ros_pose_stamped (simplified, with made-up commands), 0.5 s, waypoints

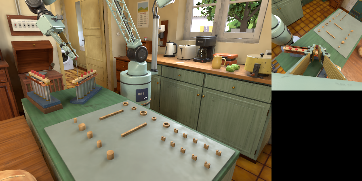R 279 -549 293, 34 45 -82, 79 -61 0, 12. Base. Camera 1318 -637 426, -85 41 -34, 44 90 0
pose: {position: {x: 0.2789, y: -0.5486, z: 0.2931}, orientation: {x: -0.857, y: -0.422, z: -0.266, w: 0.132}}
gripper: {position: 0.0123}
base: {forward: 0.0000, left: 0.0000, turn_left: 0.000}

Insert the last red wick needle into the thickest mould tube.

pose: {position: {x: 0.2791, y: -0.5492, z: 0.2332}, orientation: {x: -0.857, y: -0.422, z: -0.265, w: 0.132}}
gripper: {position: 0.0066}
base: {forward: 0.0001, left: 0.0001, turn_left: 0.000}
